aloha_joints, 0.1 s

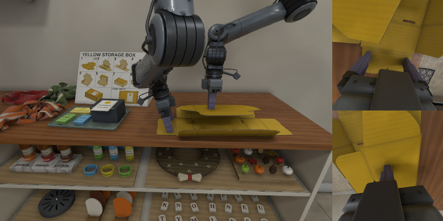R joints 52 0 -106 80 -68 -32 77, 263 55 80, -5 -1 -100, 100 3 -5, 0. L joints -26 -7 22 97 -52 -68 -63, 217 231 17, 0 -25 -97, -100 -1 0, 93. Torso joints 695. Base. Camera -456 219 383, 91 4 -41, 4 -100 -1
[-0.453, -0.127, 0.385, 1.698, -0.914, -1.195, -1.104, 0.99, 0.902, -0.002, -1.849, 1.393, -1.188, -0.563, 1.343, 0.00, 0.695, 0.000, 0.000, 0.000]

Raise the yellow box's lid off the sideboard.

[-0.452, -0.100, 0.354, 1.654, -0.862, -1.152, -1.128, 1.00, 0.946, 0.184, -1.819, 1.637, -1.206, -0.582, 1.372, 0.00, 0.694, 0.000, 0.000, 0.000]
